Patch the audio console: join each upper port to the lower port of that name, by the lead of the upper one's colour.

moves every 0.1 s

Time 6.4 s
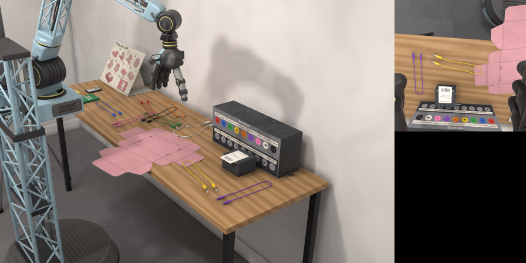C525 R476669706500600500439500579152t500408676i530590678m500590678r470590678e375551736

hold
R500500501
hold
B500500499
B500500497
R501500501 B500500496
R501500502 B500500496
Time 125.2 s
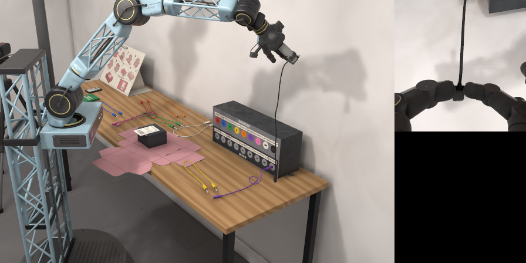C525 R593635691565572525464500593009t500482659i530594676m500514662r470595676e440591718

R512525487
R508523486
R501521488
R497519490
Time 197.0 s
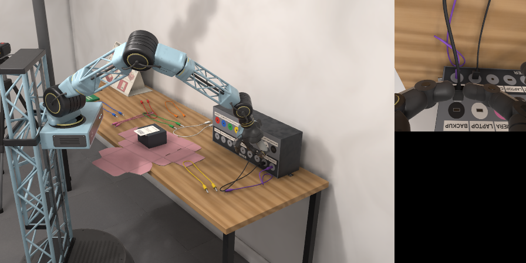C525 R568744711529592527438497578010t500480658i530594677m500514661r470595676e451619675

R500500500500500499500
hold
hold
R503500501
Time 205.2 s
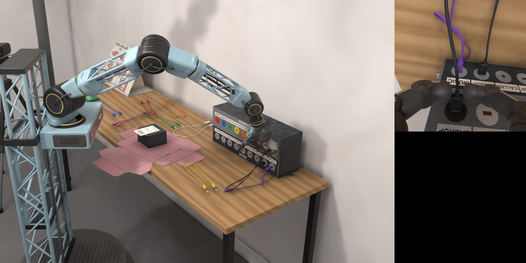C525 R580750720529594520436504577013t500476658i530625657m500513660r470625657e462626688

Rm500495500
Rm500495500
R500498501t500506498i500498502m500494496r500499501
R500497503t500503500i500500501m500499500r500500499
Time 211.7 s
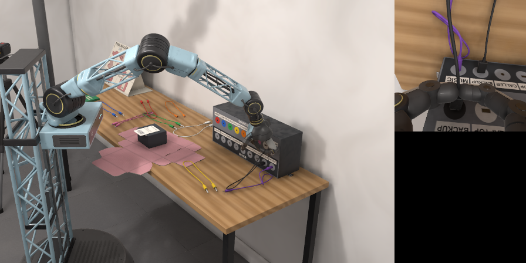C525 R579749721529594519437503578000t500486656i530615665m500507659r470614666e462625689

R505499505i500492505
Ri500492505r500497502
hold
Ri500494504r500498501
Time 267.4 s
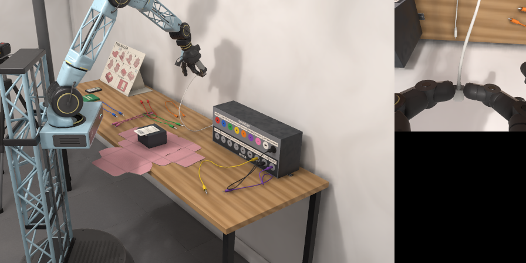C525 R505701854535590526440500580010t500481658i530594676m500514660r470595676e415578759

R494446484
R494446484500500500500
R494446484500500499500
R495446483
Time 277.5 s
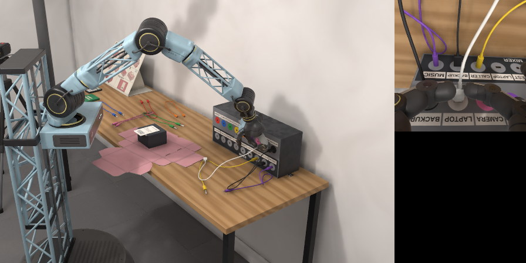C525 R571746729528592527438495579010t500482658i530594676m500515662r470595676e459613705

R504503504
R505502504
R505501504
R504501503
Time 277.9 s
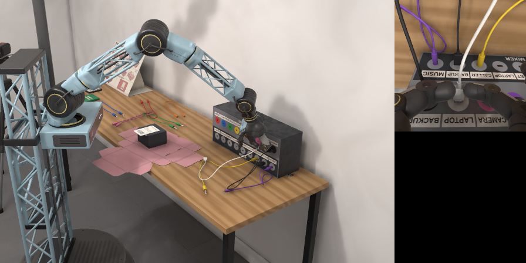C525 R573747730527592527438495579009t500481659i530594676m500514661r470595676e460615706

R504500503
hold
hold
R502499503
R502499504
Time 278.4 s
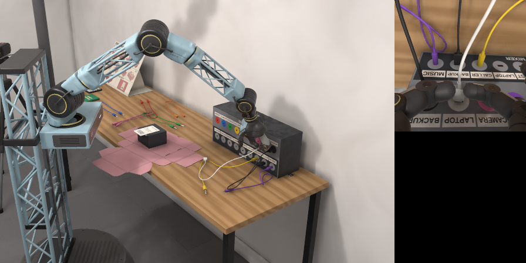C525 R573747730528592527438495579009t500481659i530594676m500514661r470595676e460615706

R502500505
hold
R503500505500500500500
Rt500520486m500469476
R504500505
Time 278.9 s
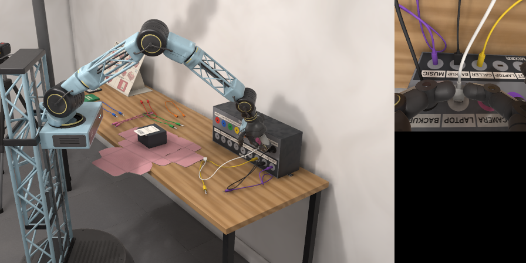C525 R573747731528592527439495579010t500481659i530594676m500514661r470595676e460615706

R504499505
hold
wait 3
R503500504
R502500503
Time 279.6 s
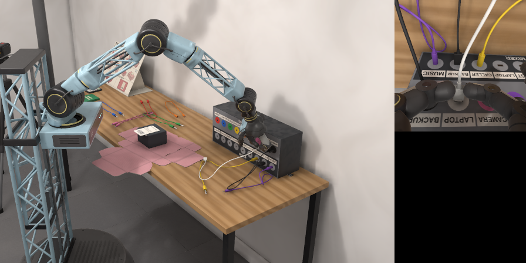C525 R573747731528592527439495579010t500481659i530594676m500514661r470595676e460615706

R502500503499499499500
R501500503498499498500
R501500503497500498500
R502500504497500498500
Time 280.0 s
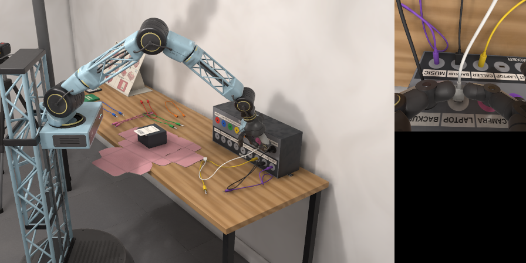C525 R573747731530592524439499579010t500481659i530594676m500514661r470595676e460614708

R502500504498500498500
R503499504
R504500504
R504500505
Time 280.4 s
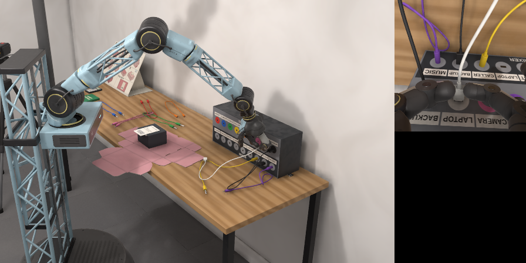C525 R573747731531592523439501579010t500481659i530594676m500514661r470595676e460613709

R504500505
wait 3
R503500503
R502500502t500516490m500475484
R501500501t500506497m500491495
R500500501499500500500t500499500m500499500
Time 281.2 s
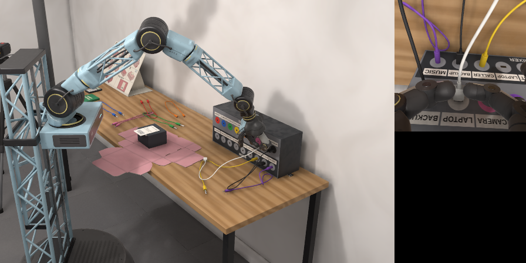C525 R573747731531592523439501579010t500481659i530594676m500514661r470595676e460613709

Rm500501500
Rt500499500
Rt500498500m500502500
Rt500496500m500504500
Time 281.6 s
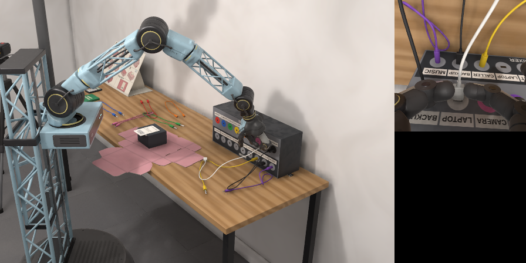C525 R573747731531592522438502579011t500480659i530594676m500515661r470595676e460613710

R499502500497499498500t500494500i500510495m500507500r500507497
R497505500493498497500t500495499i500519490m500507499r500516491
R496506501490498496500t500498499i500523486r500519489
R496505501490498496500i500519487m500502499r500517489
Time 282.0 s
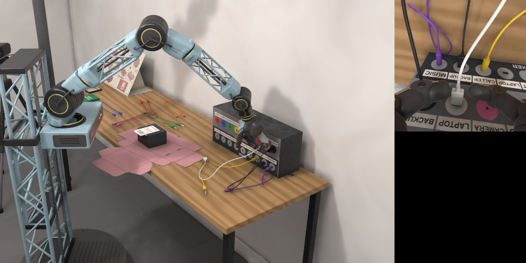C525 R572749731534593516437510577023t500475659i530611668m500522660r470608670e459611714

R498503500i500512490r500515489
R499502499497500499500i500507494r500511491
Ri500504496
hold
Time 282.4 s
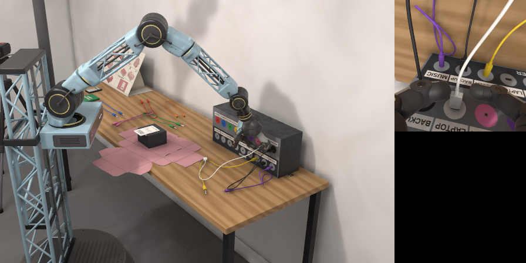C525 R572750731536593511436516575023t500475658i530623658m500522660r470623658e459610719

hold
Ri500501499r500501499
hold
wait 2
R500501499t500502500m500498500
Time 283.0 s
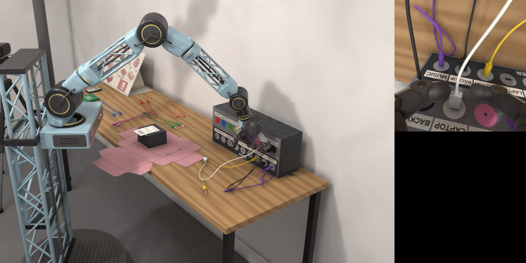C525 R572750731536593511436516575023t500475658i530624657m500522660r470625657e459610719

R500502499t500505500m500495500
R500502499t500505500
Rt500505500m500495500
R499501500m500495500
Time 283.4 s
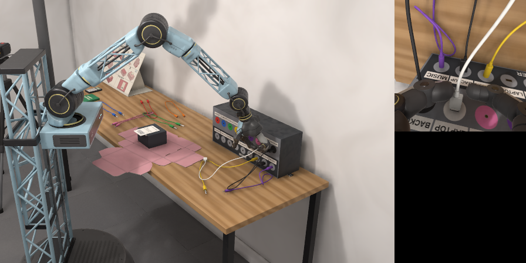C525 R572750731536593511436516576014t500480658i530624657m500517660r470625657e459610719

Rt500503500m500495500
Rt500504500m500495500
Rt500504499m500495500
Rt500505499m500495500
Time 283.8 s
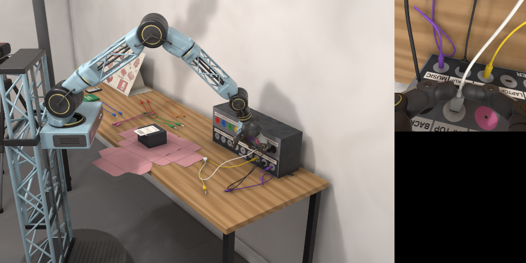C525 R572750731536593511436516576006t500483659i530624657m500512660r470625657e459610719

R500499500t500499499m500495500
R500497501t500505497i500497503m500491495r500497503
Rt500510495i500493506m500485491r500493506
R501497503t500512494i500493506m500485490r500493506
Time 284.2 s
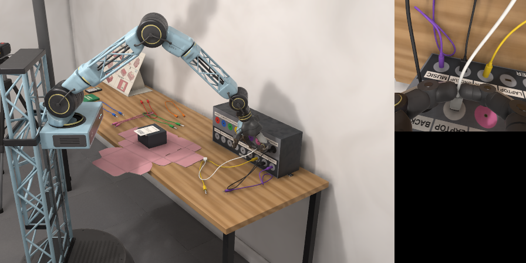C525 R572750731536593511436516576001t500484658i530623658m500508660r470624658e459610719

R503498504t500512493i500492506m500483488r500492506e501501506
R504499504t500514492i500492506m500479486r500492506e502502506
R505500505t500515491i500492506m500477484r500492506e503503505
R506500506t500517490i500492505m500475482r500492505
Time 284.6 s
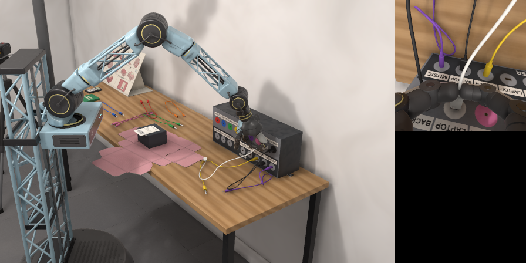C525 R572750731536593511437516576000t500486657i530612667m500508659r470613666e459610720

R507500507t500518488i500492505m500472479r500492505
R507500508t500518489i500492505r500492505
R508500508i500492505r500492505
Ri500492504m500472480r500492505
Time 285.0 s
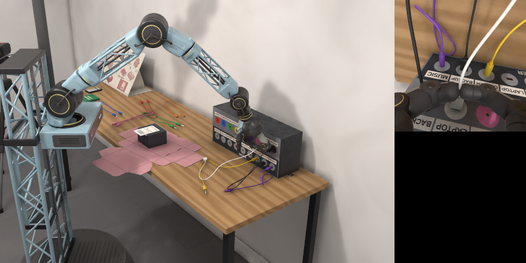C525 R573750731536593511437516576000t500487657i530603672m500508659r470603672e460611720

R505500508
R504499507
Ri500496501r500499500
R504500506
R503500505
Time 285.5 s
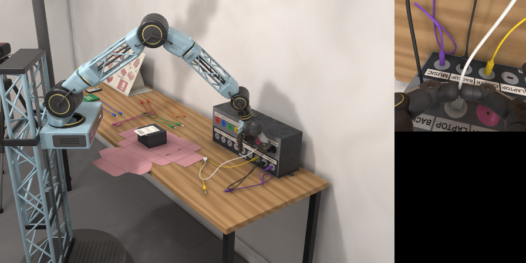C525 R573750731536593511437516576000t500487657i530594676m500508659r470598675e460611720

R501500504t500517489i500500501r500499500
R499499503t500511493i500508497m500481487r500506497
R498499502t500500498i500520489m500498496r500517490
Rt500491501i500526483m500511501r500520487
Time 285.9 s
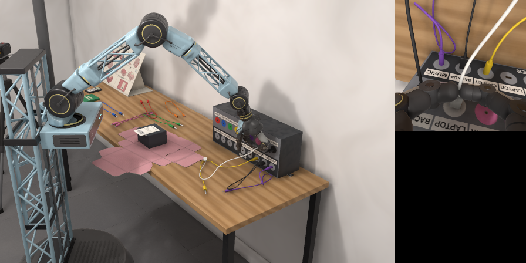C525 R573749731536593511436516576000t500486657i530602673m500508659r470603672e459610720

Rt500491501i500522485m500514501r500516489
R499500501t500491502i500513490m500514502r500514489
R500500499t500492502i500506495m500506501
R500499498t500495501
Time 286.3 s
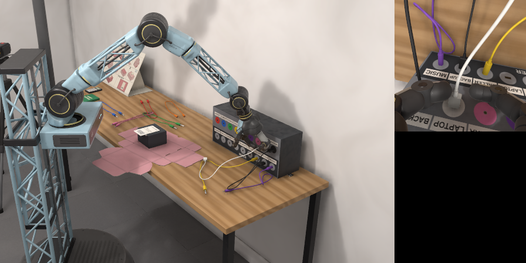C525 R572749732536593511436516575022t500477658i530624658m500522660r470623659e459610720

R499498498t500499500m500499500
R498497500t500502500m500499500
R497497500
Rt500502500
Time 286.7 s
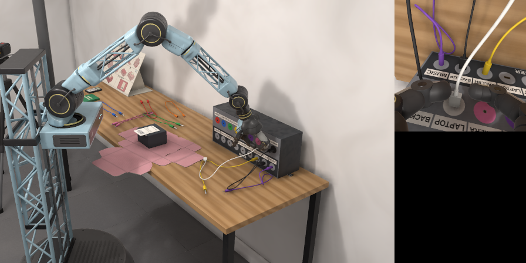C525 R572748731536593511436516575021t500476658i530625657m500521660r470624657e458609720

R499499499
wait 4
R500499500
R500499501
hold
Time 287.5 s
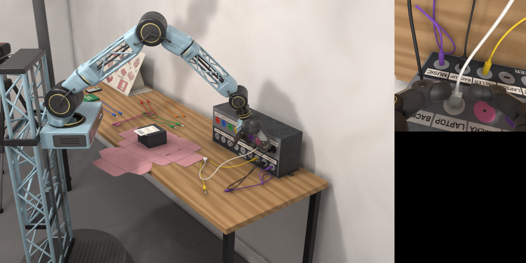C525 R571748731536593511436516576021t500477658i530625657m500521660r470624657e458609720

hold
hold
R499497499
R498494499t500498500m500502500
R494491500500499500500t500497500m500503500
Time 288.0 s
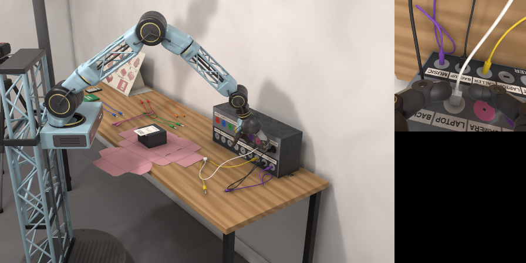C525 R571747731536593511436516575021t500477658i530625657m500521660r470624657e457608720

R489490502
R480490507500497500500
R472492513500495501500
R465496519501493501500
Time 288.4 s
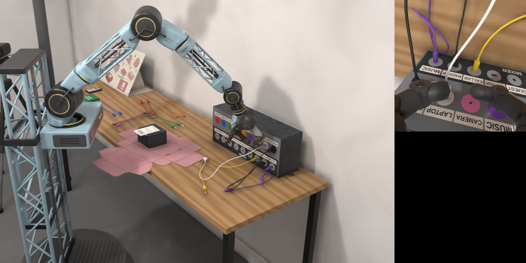C525 R565744733536593512434516573026t500474658i530625657m500524660r470624657e452602719

R460501524501492501500
R457506523501490501500e486486493
R457509521502488502500e489490486
R457514517504486504500e493497474
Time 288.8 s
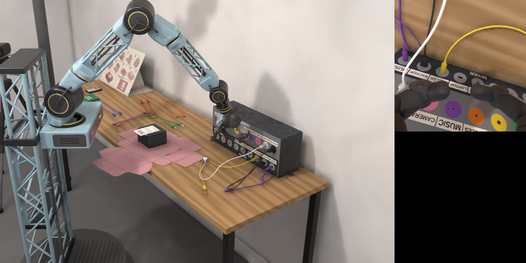C525 R546745743532593518424514563026t500474658i530625657m500524660r470624657e446596716

R459516513505484505500
R459518511505483505500
R459519511505483506500e501513457
R458520511504484506500e502518452
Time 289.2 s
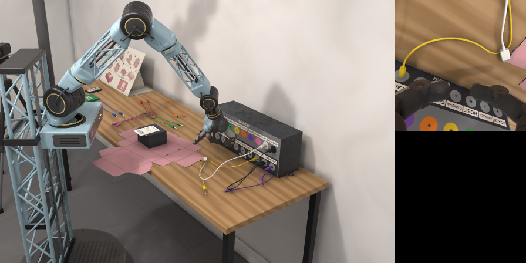C525 R529752749521593529411506545026t500474658i530625657m500524660r470624657e445598702

R459519509504484506500e503522451
R465516508504486506500e504523456
R471514507503488506500e504522463
R479511505502491504500e503518473
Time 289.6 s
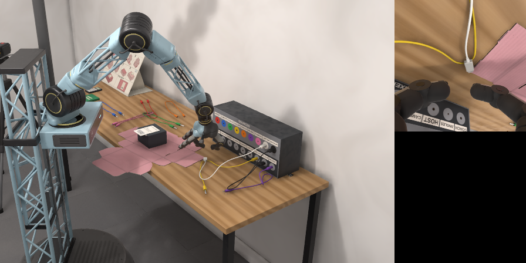C525 R515758752509593536404498528026t500474658i530625657m500524660r470624657e447606686

R485507503501494503500e502513482
Re501507490
R498501501501499501500
hold
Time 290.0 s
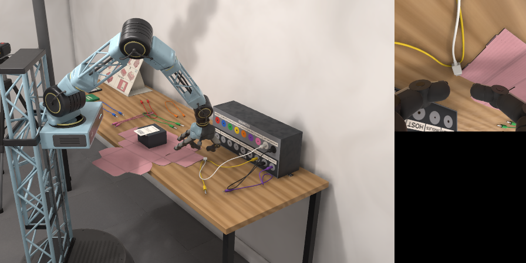C525 R510760754503593537402495521026t500474658i530625657m500524660r470624657e447610680

hold
R501504501500499500500
R501509503500497500500
R502516504500494500500e512519493
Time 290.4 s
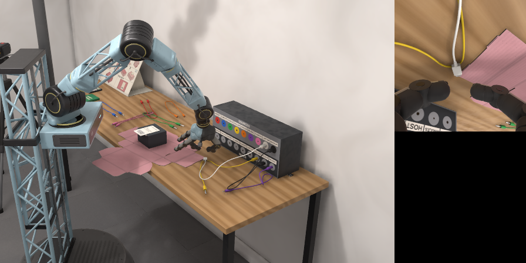C525 R510762754502593538402494519026t500474658i530625657m500524660r470624657e448612680

R503521506500492500500e516525493
R504525506500491500500e518527495
R504524507500491500500e517528496
R503519505500492500500e512523494
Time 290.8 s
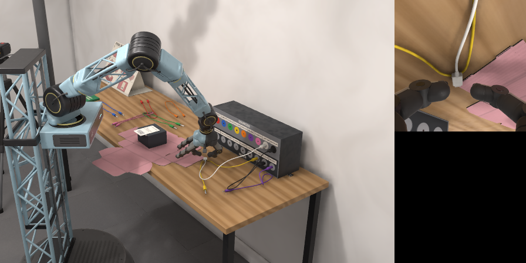C525 R511771757497592538400494506026t500474658i530625657m500524660r470624657e455623677

R502512503500495500500e508517494
R501505502e503508496
Re501502499
hold
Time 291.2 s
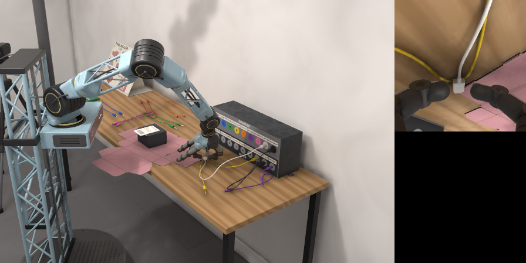C525 R512775757495592538400494502026t500474658i530625657m500524660r470624657e457627676

hold
R500502500498500499500
R500503500496499498500t500503500m500498500
R500505501494499498500t500507500m500495500
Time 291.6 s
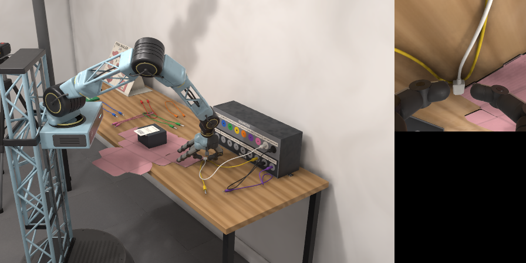C525 R512775757496593536400495502026t500474658i530625657m500524660r470624657e458626678

R500506499494500499500t500506500
R500504500495500499500m500495500
R500502499t500503500m500495500
Rm500495500
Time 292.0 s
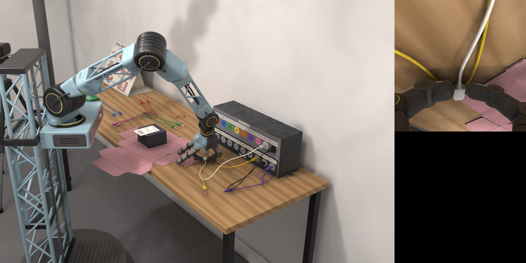C525 R512777757498595530400497501015t500480658i530625657m500518660r470624657e459623685

Rt500503500m500495500
Rt500504499m500495500
Rt500500499m500499499
Rt500503497i500498502m500493496r500497503
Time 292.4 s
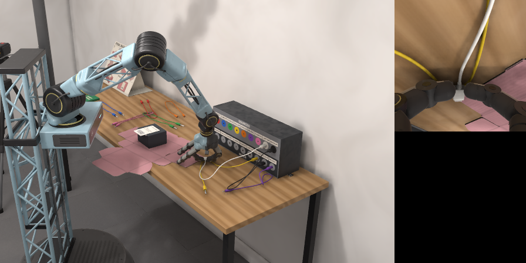C525 R512777757498596529400497501010t500481659i530625657m500515661r470624657e459623685

Rt500507495i500494505m500487492r500493506
Rt500510494i500493506m500483490
R500499500i500492506r500492506
R500497500t500512493i500492506m500482490r500492506
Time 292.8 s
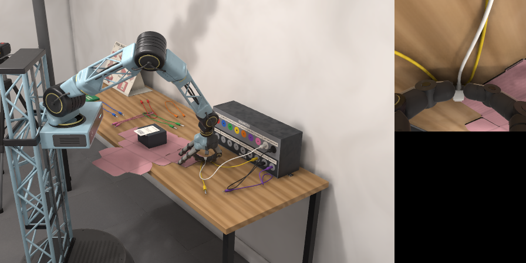C525 R512777757498596529400497501010t500481659i530618663m500514660r470618663e459623685

R500494500i500492506r500492506
R499491500i500492505m500483490r500492505
R499488500i500492505r500492505
R499483500i500492505r500492505
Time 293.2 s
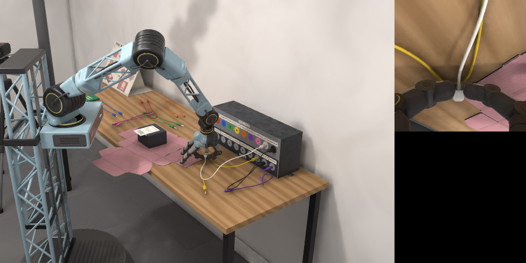C525 R512774757498596529400497501010t500481659i530608669m500514660r470608670e457620685

R500480500i500492505r500492505
R500481500i500492505r500493504
R500486500
R500493501
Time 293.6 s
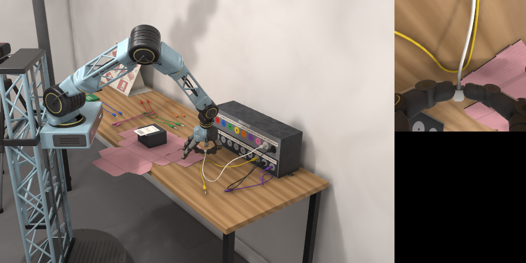C525 R512767757498596529400497501010t500481659i530600675m500514660r470600675e454616684

hold
R500500500i500500499r500498501
hold
Rt500514492m500480488r500499500
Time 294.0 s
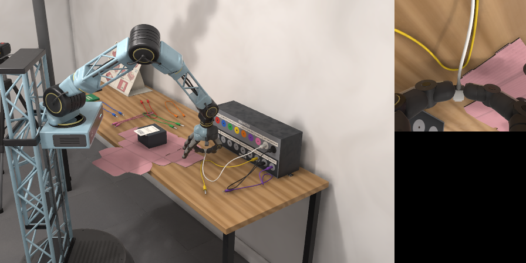C525 R512766757498596529400497501010t500481659i530598675m500514660r470598675e454616684

R502499500500502500500t500520487i500498501m500472480
R505499499500505500500i500497501m500471479r500499500
R508498498500509500500t500521486m500470479r500498501
R510498497500512500500t500522485i500498501
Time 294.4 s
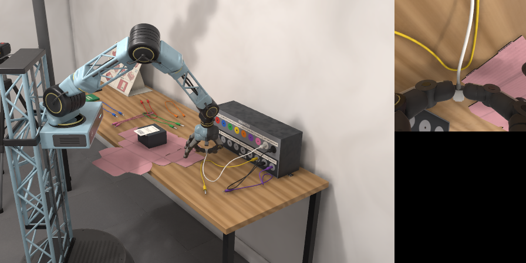C525 R513766757499596529400497506010t500481659i530596676m500514660r470597675e454615685

R513497497500515500500
R515497496500518500500
R516497496500519500500
R517496495500519499500
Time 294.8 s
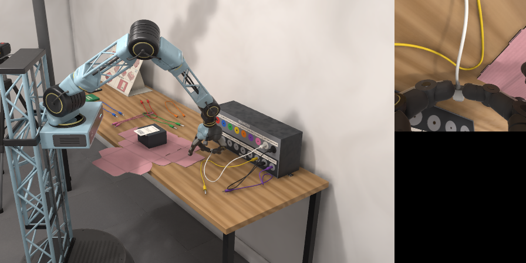C525 R520765755506596529405497532009t500480660i530595676m500513659r470595676e453612689

R517496496500519499500t500523483m500472481r500499500
R517496496499519500500m500475485
R517497496499518500500t500522484m500486498
R517497495500518499500m500488501
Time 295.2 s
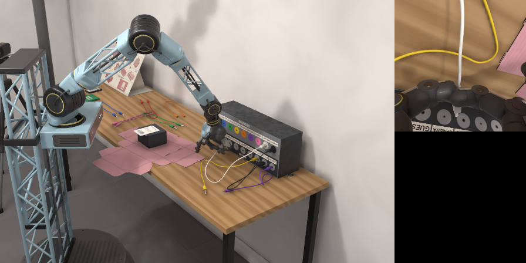C525 R527763753514596526417497556000t500483660i530595676m500498645r470594676e453609697

R518498492501517499500t500502498i500530481m500512515r500530481
R521498489501515498500m500509514
R524499485502512497500t500512493i500521486m500503509r500522486
R525500484502510497500t500518489i500499500m500486493r500500499
